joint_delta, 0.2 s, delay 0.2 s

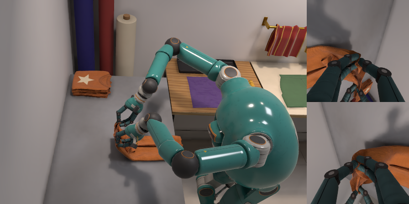R joints 112 65 -86 112 65 -56 -102, 596 -100 126, 55 23 -80, -82 -2 -57, 0, tips 0 -8 146, 12 5 147, -12 5 147. L joints 117 54 -89 108 -117 61 87, 595 31 128, 57 -21 -80, 82 0 58, 0, tips 0 8 146, 12 -5 147, -12 -5 147. Torso joints 409. Base. Camera 597 1098 1290, -9 -76 -65, -100 5 9

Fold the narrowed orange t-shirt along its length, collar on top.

R500487500466510505475501t500516492i500487494m500488494 L496491503465510489473500t500484492i500514493m500512494 B486500501
